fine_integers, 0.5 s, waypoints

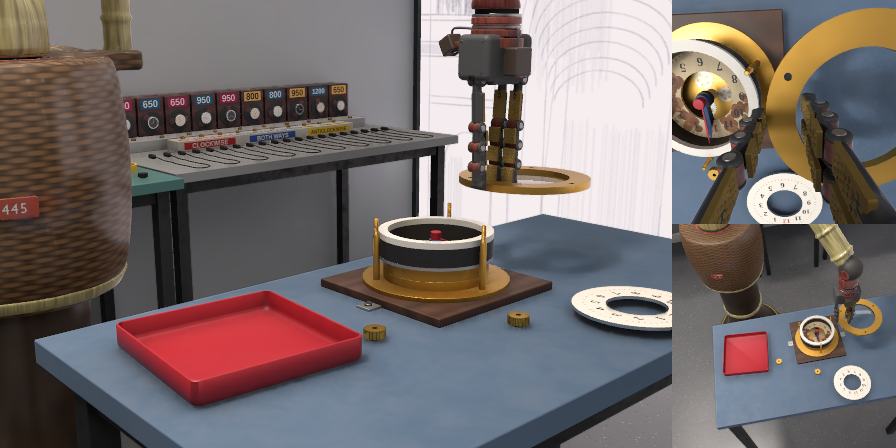R 428 587 140, 0 -1 -100, -26 97 -1, 33. Camera 1341 -67 334, -88 41 -23, 43 91 -1
42790,58747,13988,-4119,31125,-171,3298

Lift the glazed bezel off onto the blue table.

40655,67198,6633,-4133,31128,62,2416
